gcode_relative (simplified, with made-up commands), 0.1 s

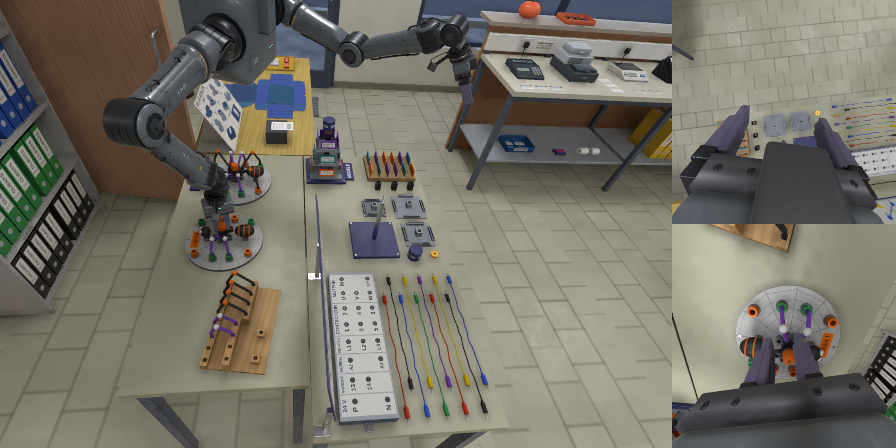R 60 -391 177, 0 0 -100, -79 -61 0, 28. L 775 92 590, 50 6 -87, 4 -100 -5, 94. Base. Camera 581 -1140 1133, -11 68 -73, 97 24 8

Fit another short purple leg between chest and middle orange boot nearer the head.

T1 G91 G1 X5.5 Y-13.5 Z3.6 A0.0 B0.0 C3.0 S27.6
